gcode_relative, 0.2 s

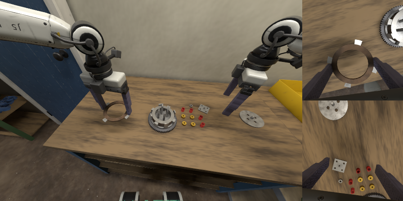R 453 -332 136, 0 0 -100, -88 48 -1, 121. L 420 146 131, 0 -1 -100, -24 -97 1, 107. Base. Head 0 46. Camera 151 0 456, 70 0 -72, 0 -100 0

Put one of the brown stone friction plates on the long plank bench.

T1 G91 G1 X-0.9 Y53.9 Z-0.1 A-0.1 B0.0 C1.7 S120.8
T2 G91 G1 X-7.4 Y50.0 Z-0.5 A0.0 B0.0 C0.0 S97.5
